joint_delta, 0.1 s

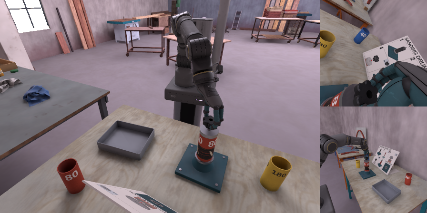R joints 6 34 32 73 -10 41 -13, 598 190 217, 0 0 -100, 83 55 0, 35, tips 13 15 104, 18 61 105, 4 64 105. Torso joints 518. Base. Camera 1033 185 532, -79 -29 -54, -34 94 -1

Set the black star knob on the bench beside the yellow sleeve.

R473497488459490537530485t501518496i500491497m500490497 B500500500
